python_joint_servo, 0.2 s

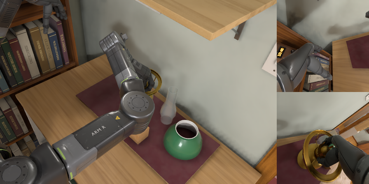R joints 91 28 -80 71 48 -116 112, 604 -282 158, -3 -5 -100, 18 -98 5, 37, tips 15 20 124, 24 72 125, 6 72 125, -10 43 56, -22 42 50. L joints 86 5 -30 80 26 -115 32, 598 82 351, 0 0 -100, -100 0 0, 96, tips 15 12 123, 21 -106 124, 4 -106 125, -13 -107 122, -28 -104 102. Torso joints 229. Base. Camera -61 -502 850, 66 22 -72, 38 -92 5
right.servo_j([1.580, 0.484, -1.404, 1.234, 0.832, -2.018, 1.948])
right.gripper.move(0.037)
right.move_thumb(0.015, 0.020, 0.124)
right.move_index(0.024, 0.072, 0.125)
right.move_middle(0.006, 0.072, 0.125)
right.move_ring(-0.010, 0.043, 0.056)
right.move_little(-0.022, 0.042, 0.050)
left.servo_j([1.502, 0.085, -0.530, 1.397, 0.456, -2.012, 0.559])
left.gripper.move(0.096)
left.move_thumb(0.015, 0.012, 0.123)
left.move_index(0.021, -0.106, 0.124)
left.move_middle(0.004, -0.106, 0.125)
left.move_ring(-0.013, -0.107, 0.122)
left.move_little(-0.028, -0.104, 0.102)
torso.move(0.229)
base.move(0.000, 0.000, 0.000)

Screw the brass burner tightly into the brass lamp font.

right.servo_j([1.715, 0.359, -1.664, 0.952, 1.156, -2.021, 2.235])
right.gripper.move(0.023)
right.move_thumb(0.018, 0.051, 0.115)
right.move_index(0.021, 0.054, 0.120)
right.move_middle(0.006, 0.055, 0.119)
right.move_ring(-0.010, 0.042, 0.056)
right.move_little(-0.021, 0.042, 0.050)
left.servo_j([1.502, 0.085, -0.529, 1.396, 0.456, -2.011, 0.559])
base.move(0.000, 0.000, -0.001)
